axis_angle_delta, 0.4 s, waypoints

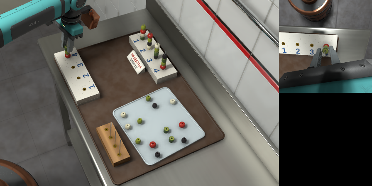R 625 90 99, -21 0 -98, 0 100 0, 25. Camera 109 -810 1132, 44 42 -79, 74 -67 5

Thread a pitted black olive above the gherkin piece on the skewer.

position: 1.5 -0.3 1.0; gripper: 2.5
